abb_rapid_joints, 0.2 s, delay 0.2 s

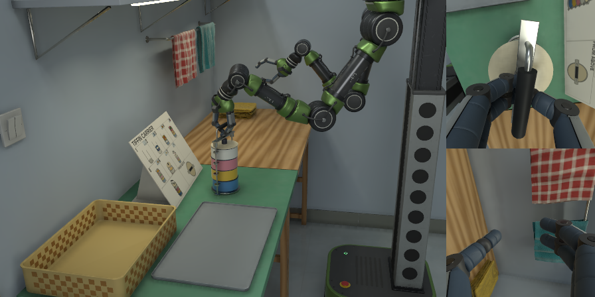R joints 0 5 136 0 -104 0, 597 -222 361, 97 0 -23, 23 0 97, 49, tips 0 -34 145, 12 33 146, -12 33 146. L joints 18 28 97 19 -90 155, 635 362 235, -1 1 -100, 97 -23 -1, 0, tips 0 -2 139, 12 3 142, -12 2 141. Torso joints 666. Base. Camera 187 2036 787, 25 -91 -33, -97 -25 -4
T_ROB_R: MoveAbsJ [0.0,5.0,136.2,-0.1,-104.2,0.1], vmax, fine, tool0;
T_ROB_R: g_MoveTo 49.5;
T_ROB_R: Set_thumb [0.0,-33.8,145.4];
T_ROB_R: Set_index [11.5,32.7,146.5];
T_ROB_R: Set_middle [-11.5,32.7,146.5];
T_ROB_L: MoveAbsJ [17.8,28.0,96.8,19.2,-89.6,154.6], vmax, fine, tool0;
T_ROB_L: g_MoveTo 0.0;
T_ROB_L: Set_thumb [0.0,-1.9,139.5];
T_ROB_L: Set_index [11.5,2.5,141.6];
T_ROB_L: Set_middle [-11.5,2.2,141.5];
Set_torso [666.1];
Set_base [0.0,0.0,0.0];

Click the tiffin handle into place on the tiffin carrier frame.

T_ROB_R: MoveAbsJ [-0.1,5.3,135.9,-0.2,-104.3,0.2], vmax, fine, tool0;
T_ROB_R: g_MoveTo 50.0;
T_ROB_R: Set_thumb [0.0,-33.8,145.1];
T_ROB_R: Set_index [11.5,33.6,146.5];
T_ROB_R: Set_middle [-11.5,33.6,146.5];
T_ROB_L: MoveAbsJ [17.7,27.5,95.5,19.0,-88.2,154.3], vmax, fine, tool0;
T_ROB_L: Set_thumb [0.0,-22.3,124.7];
T_ROB_L: Set_index [11.5,19.3,131.8];
T_ROB_L: Set_middle [-11.5,17.9,132.7];
